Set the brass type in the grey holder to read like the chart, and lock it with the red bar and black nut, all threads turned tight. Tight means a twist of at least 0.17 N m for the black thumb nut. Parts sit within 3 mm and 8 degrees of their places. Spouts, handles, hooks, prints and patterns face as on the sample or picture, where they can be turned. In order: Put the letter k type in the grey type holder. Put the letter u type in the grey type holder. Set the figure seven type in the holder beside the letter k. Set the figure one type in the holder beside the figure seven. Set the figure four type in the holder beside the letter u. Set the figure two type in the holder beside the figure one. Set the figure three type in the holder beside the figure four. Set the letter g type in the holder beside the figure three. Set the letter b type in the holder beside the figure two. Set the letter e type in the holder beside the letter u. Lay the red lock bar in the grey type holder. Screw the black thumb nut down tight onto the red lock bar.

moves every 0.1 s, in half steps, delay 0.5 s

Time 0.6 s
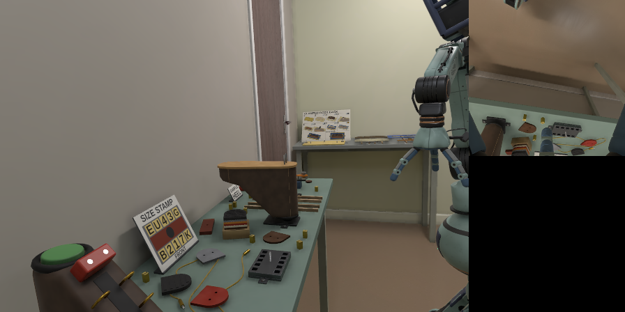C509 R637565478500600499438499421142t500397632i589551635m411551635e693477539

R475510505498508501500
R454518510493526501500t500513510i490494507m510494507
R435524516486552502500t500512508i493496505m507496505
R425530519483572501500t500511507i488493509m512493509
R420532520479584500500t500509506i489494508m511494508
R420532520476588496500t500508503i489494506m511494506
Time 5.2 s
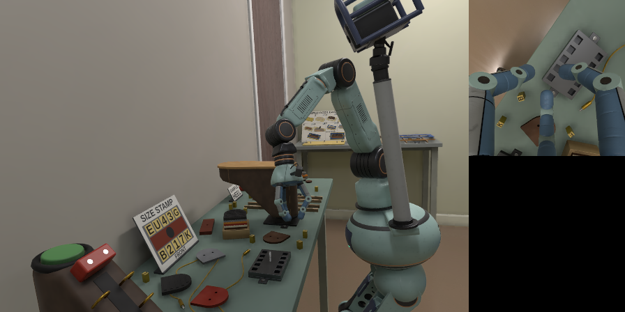C509 R536584476503593462403512522033t500475646i521512647m479512647e592484548

R523494552512488505500
R534492573521478508500
R540492588528470510500
R545494597533466511500
R545500597534464508500
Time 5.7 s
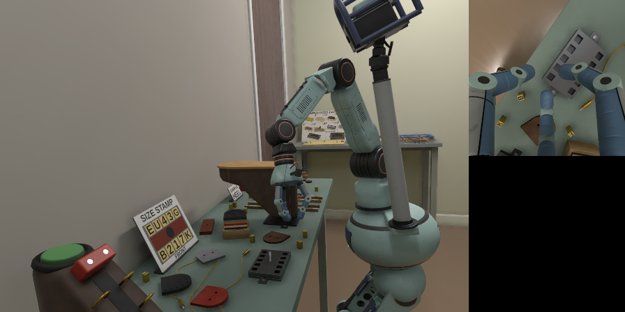C509 R536584477503593462403512522033t500475646i521512647m479512647e593484549

R541508592533466506500
R534522573524476503500
R523532552515486500500
R510532526
R504526507
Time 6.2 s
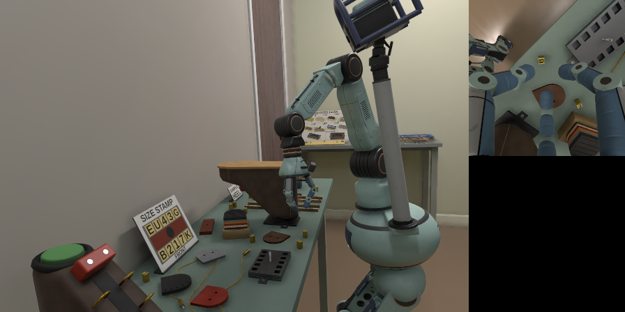C509 R545583497502598482400502502033t500475646i521512647m479512647e603480557

R502514499
R500504500
hold
hold
R500516500
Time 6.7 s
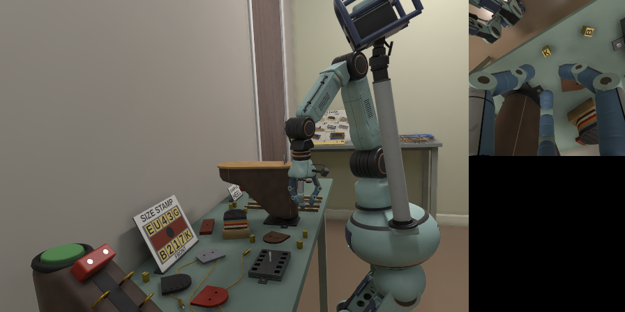C509 R552589515500600499401500483033t500475646i521512647m479512647e608478561

R500534500501502502500
R502556499501504502500
R501568497500504500500
R502558499
R500536500
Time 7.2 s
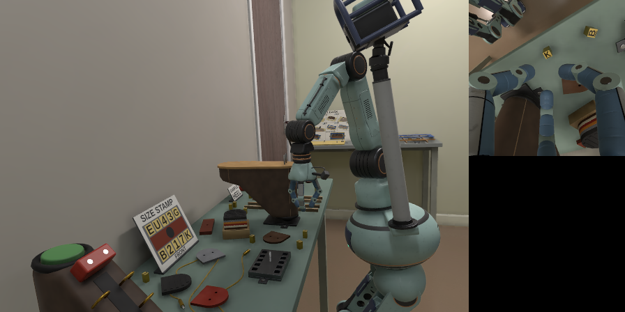C509 R552591515500600500401500484033t500475646i521512647m479512647e607478560

R501516502
R500504500
R500500500
hold
R500502500t500504501i495497500m505497500
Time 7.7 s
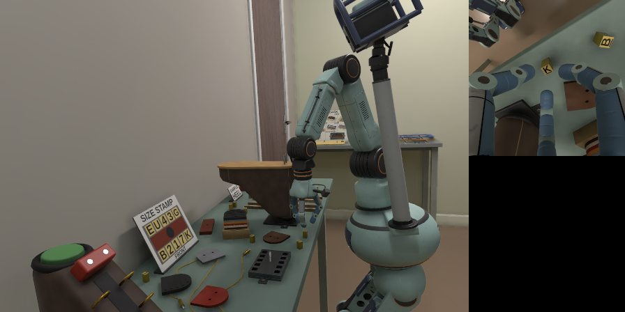C509 R553605515500600500401500486033t500475646i521512647m479512647e599481554

R500518500500502500500
R501534502t500505500i495497500m505497500
R498528501t500506500i495497500m505497500
R500514500t500506500i495497500m505497500
Rt500505500i495497500m505497500
R500502500t500506500i495497500m501499500
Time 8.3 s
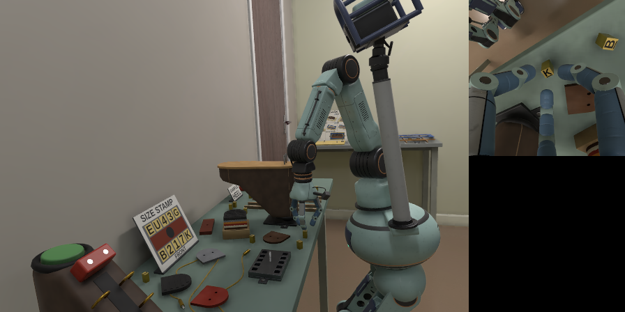C509 R553607515500600500401500486028t500477647i519511647m481511647e598481553

Rt500502499i498499499m503498499
R500498500t500505497i493496496m508495496
R500484500t500509495i489494493m513492493
R499466498500494500500t500508496i491495495m511493494
R493450492500466500500
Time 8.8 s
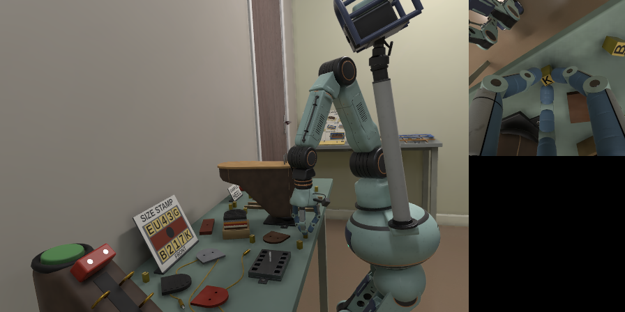C509 R553612515500600500401500487014t500485647i513507647m487508648e594483551

R486444481500436500500i494496497
R483456472500416500500i493496496m510492494
R479470467499406498500t500509496i492496496m511491493
R476480464499400498500t500510495i491495494m512491492
R475486462500400500500i490495494m513490492
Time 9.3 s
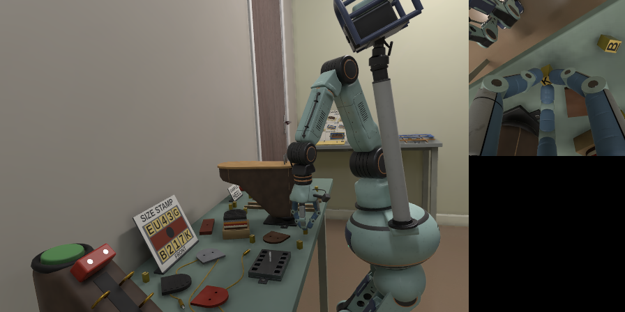C509 R552607514500600500402500482011t500486647i510506646m488508647e597482553

R475492462500400500500m512490492
R475494462500400500500i491495495
R475496462500402500500
R475498462499400498500
R475502462499400498500
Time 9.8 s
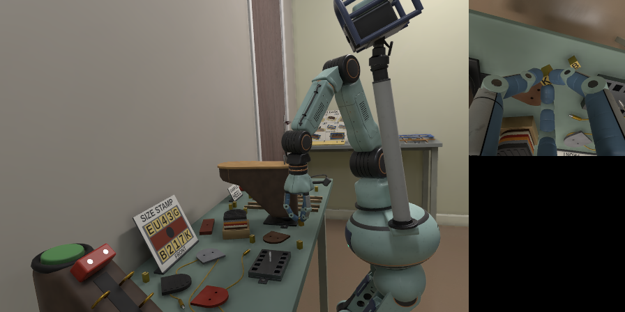C509 R547597506500600500447500415010t500486646i510506646m488508647e598481552

R475502460498398501500
R475504462498400501500
R475506462498400501500
R475508460500400500500i491496496m512489492
R475512462500404500500
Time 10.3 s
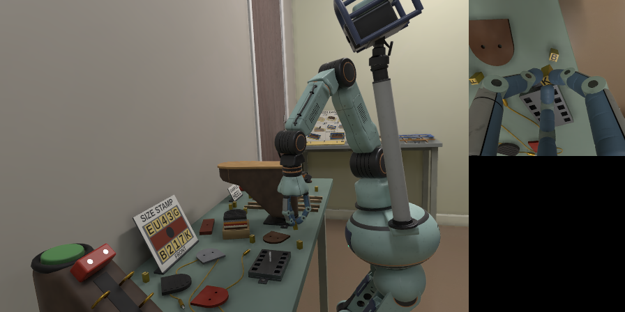C509 R540596496501600501539500408010t500486646i510505645m488508647e592485546

R475524462500418500500
R478536463498436501500
R486538475498462501500
R496532493
R500518500t500509496i494497497m510490493
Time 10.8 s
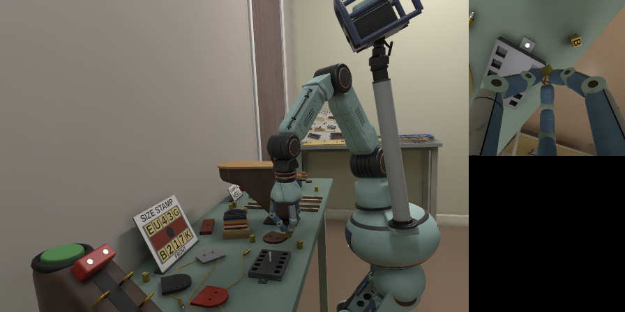C509 R534597485500600500597500477010t500486646i510506646m488507647e586489538

R500506500500500500500t500507496i496498498m508491494
R500500500t500508496
Rm509490494
R501500502498500501500i496498498
R502500506488500502500
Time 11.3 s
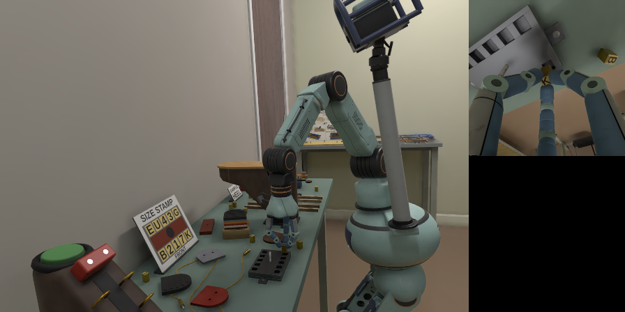C509 R530606478500600500599500516010t500486646i510506646m488507647e580496531

R504502511478498505500
R504502511482498503500
R502504506492500502500
R500506500
R499506498
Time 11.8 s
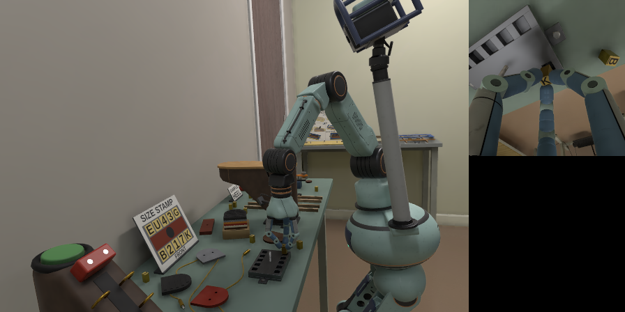C509 R530606478500600499599500516011t500485646i510506646m487507647e579496531

R500506500
R500508500t499509496i497498498
R500512500
R500512500
R500508500
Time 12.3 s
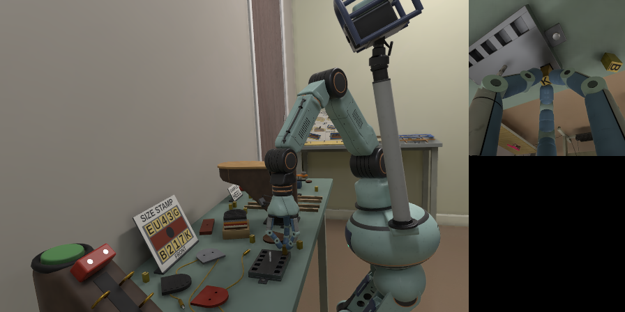C509 R530607480497599489598505517011t500485646i510506646m487507647e581493536

hold
hold
hold
Rt500504498i499499499m505495497
R500498500t500499500i499500500m501500500
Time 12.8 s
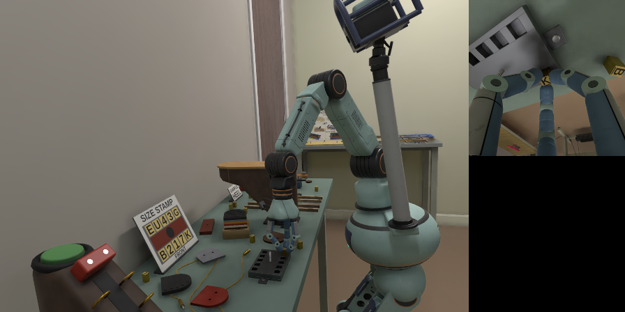C509 R530610480497599489598504517011t500485646i510506646m487507647e580494535

Rt500498500i502501500m498501500
R500494500t500496500i504502500m496502500
R500484500t500491500i510506500m491504499
R499468503t500493500m493504500
R499436509501504497500
R495406518503508497500
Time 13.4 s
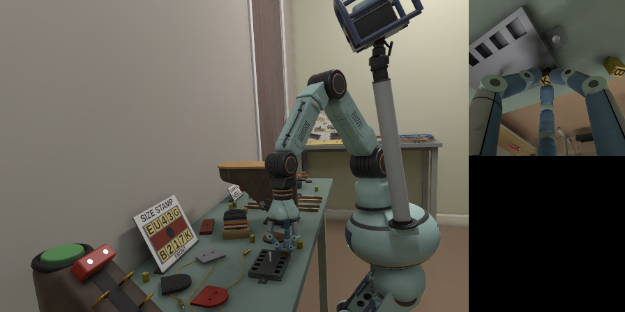C509 R530610480497599489598504517013t500484647i511506646m487508647e580494534

R491392538503516497500
R488394556507522496500
R485400574508530493500
R482412583510536493500
R481416592513540494500
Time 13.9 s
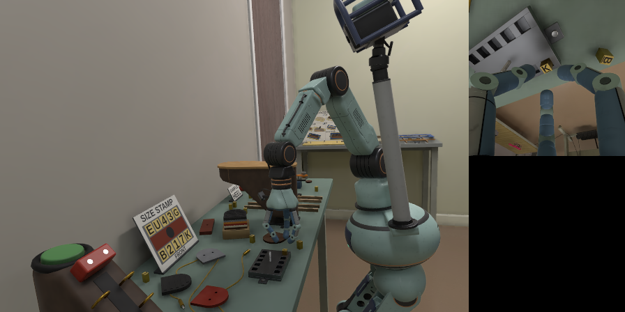C509 R530599481498599489599504515032t500476647i520512646m479512647e583491537

R480422596515542493500
R481428598515542493500
R479428601515542495500
R481432605516542497500
R484438608516542497500
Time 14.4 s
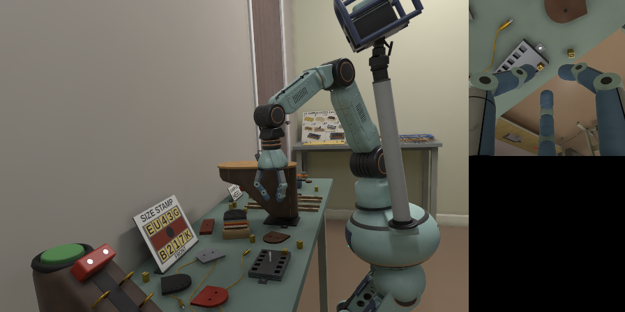C509 R526572500501600496599499488032t500476647i521512646m479512647e592484549

R485444612516542499500
R489452617519542500500
R492466620519542500500
R495476625519542500500
R500486626518542503500
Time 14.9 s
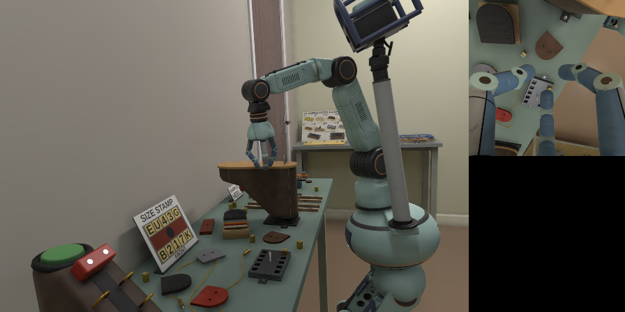C509 R522553527505600507587499451032t500476647i521512646m479512647e597481557

R504494627518540503500
R511500627520540504500
R514504625521540506500
R521502626521540506500
R524502624519540507500
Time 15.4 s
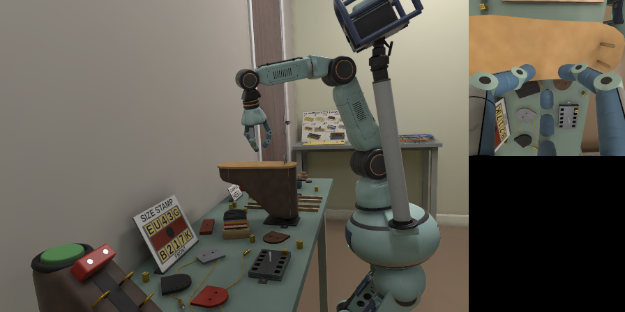C509 R520542560510598518562508422032t500476647i521512646m479512647e598481562

R529502625519538509500
R533502626519534509500
R538504622516528505500
R540506620512520505500
R535510611509512503500
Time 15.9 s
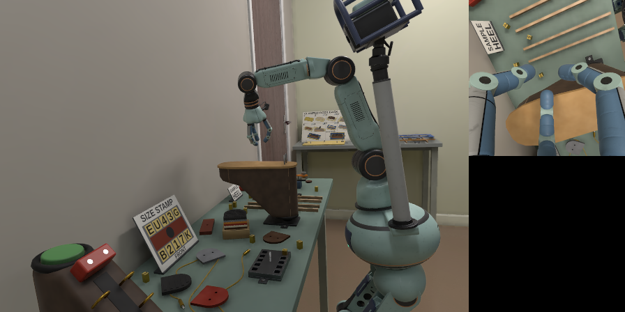C509 R524541594515595529528524407032t500476647i521512646m479512647e600480567

R529512593507508502500
R519516561
R511516536
R505510515
hold
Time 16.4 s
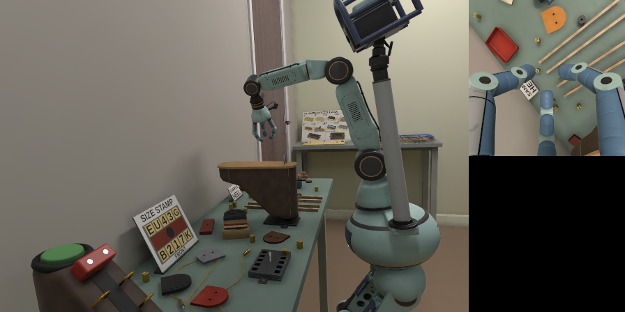C509 R533542627517592536501537407032t500476647i521512646m479512647e602480571

hold
hold
R498508513
R496520528499504503500
R492538553500510508500
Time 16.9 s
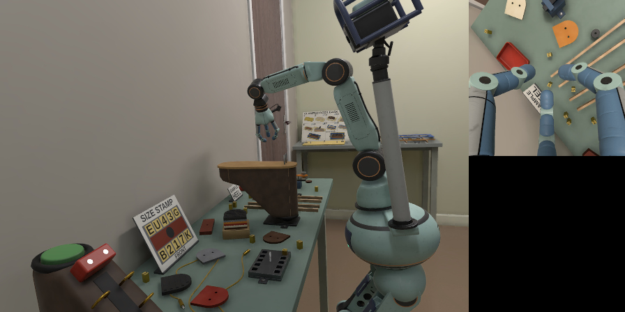C509 R537545639518591538498539408032t500476647i521512646m479512647e602480574

R487550573500518515500
R488562588498532521500
R486566595498542528500
R485568599498546532500
R487568598498548532500
R486568597497548530500
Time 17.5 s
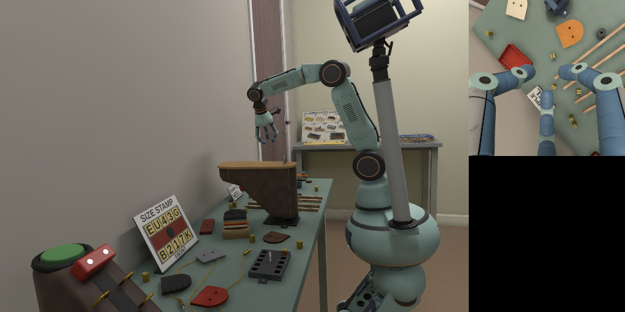C509 R536549645517591537494538408032t500476647i521512646m479512647e599482577

R486568597495548531500
R486566597493548530500
R486568597491548530500
R484568597490548528500
R484568597489548526500
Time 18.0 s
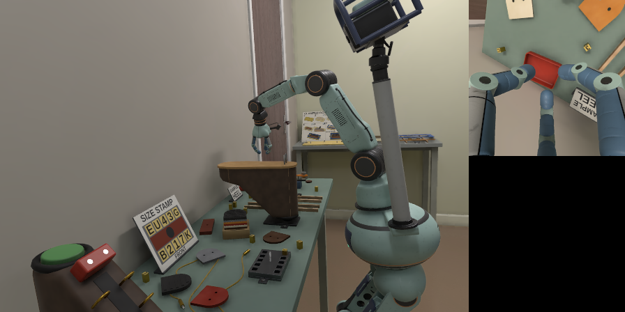C509 R532567670506595530452529417032t500476647i521512646m479512647e589490592

R484570597488546523500
R485570593490538520500
R487564579494524514500
R486556563498514507500
R489542539
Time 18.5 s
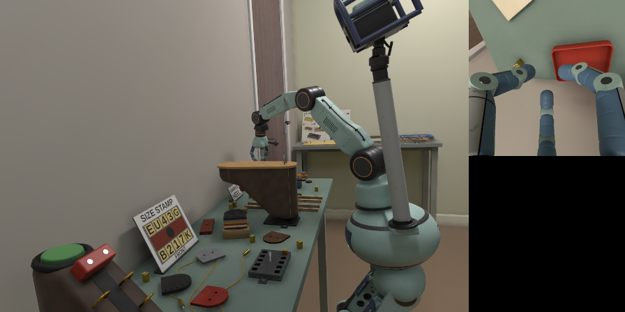C509 R527585696493597522416505446032t500476647i521512646m479512647e582506614

R493530517501502502500
R497514505501500502500
hold
hold
hold
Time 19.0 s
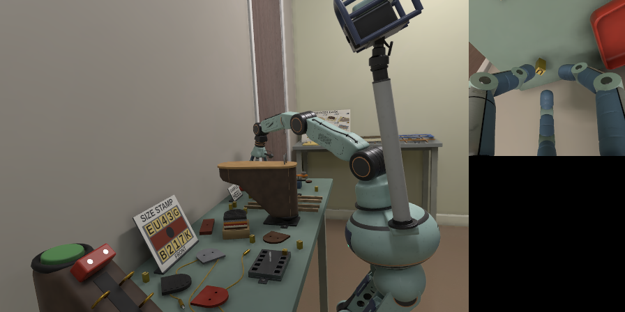C509 R523602718484597517404489474032t500476647i521512646m479512647e579535635

R495506506
R493514511500502500500
R493524511
R494528508
R497522505
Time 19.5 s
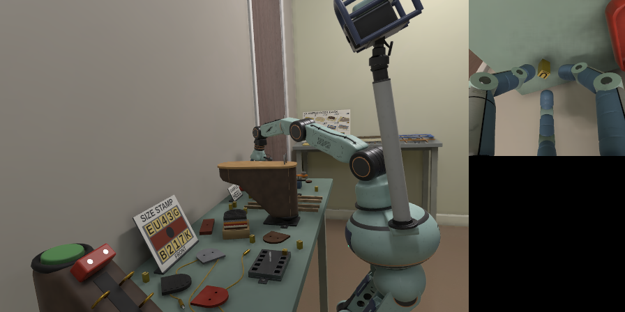C509 R523607721484597517404488474032t500476647i521512646m479512647e579540637

R497514503
hold
hold
hold
hold
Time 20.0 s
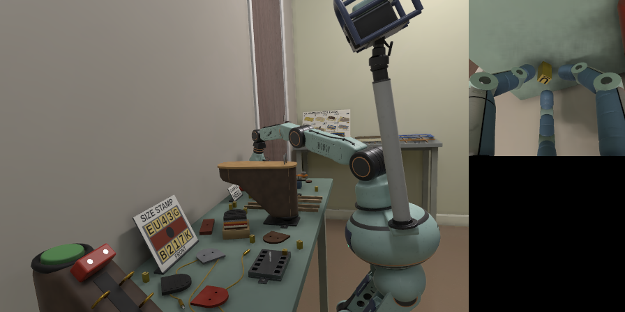C509 R521612723484597517404488475032t500476647i521512646m479512647e578548639

Rt500505500i497498501m505497500
hold
Rt500505500i496498500m505497500
Rt500505500i495497500m505497500
Rt500505500i495497500m505497500
Rt500505500i495497500m505497500
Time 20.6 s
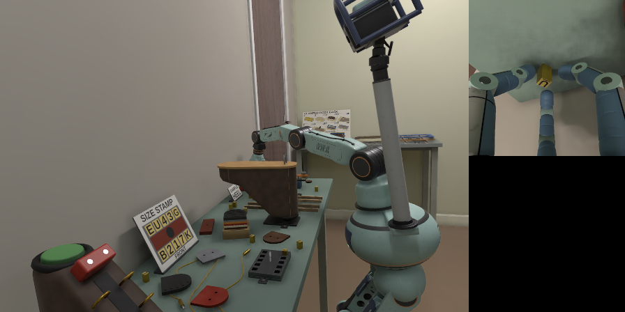C509 R521613723484597517404488475032t500476647i521512646m479512647e578550639

Rt500505500i495497500m506497500
Rt500502499i497498498m504498498
Rt500505497i492496496m508495495
R500502500t500509495i488493493m513493492
R502498499t500510495i487493492m513493492
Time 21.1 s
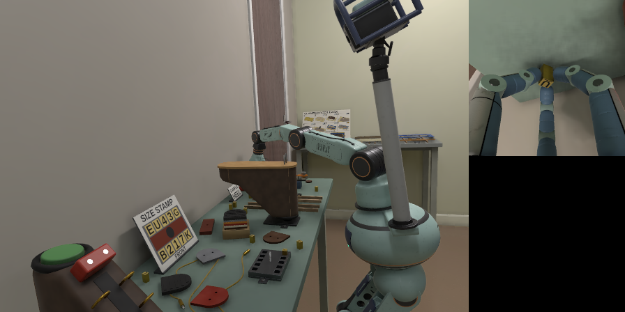C509 R521613723484597517404488475016t500484647i515508647m486508647e578550639

R503484497m512493493
R506464492
R509430481
R513404467500498500500
R510392446500496500500
